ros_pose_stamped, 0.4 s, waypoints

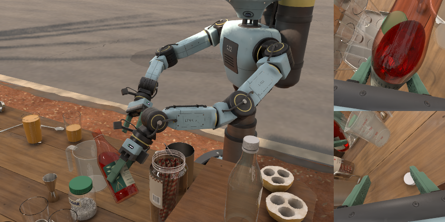R 590 140 97, 49 65 -57, 45 -76 -48, 84. L 712 487 134, 65 23 -72, -39 -72 -58, 62. Camera 813 1309 758, -27 -86 -44, -95 30 1
right_pose: {position: {x: 0.5902, y: 0.1401, z: 0.0972}, orientation: {x: -0.877, y: -0.133, z: -0.331, w: 0.322}}
right_gripper: {position: 0.0837}
left_pose: {position: {x: 0.7115, y: 0.4874, z: 0.1339}, orientation: {x: -0.879, y: 0.299, z: -0.292, w: 0.230}}
left_gripper: {position: 0.0621}

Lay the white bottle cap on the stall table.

right_pose: {position: {x: 0.5979, y: 0.1742, z: 0.1055}, orientation: {x: -0.851, y: -0.122, z: -0.356, w: 0.366}}
left_pose: {position: {x: 0.7100, y: 0.4873, z: 0.1366}, orientation: {x: -0.879, y: 0.298, z: -0.292, w: 0.231}}
left_gripper: {position: 0.0528}
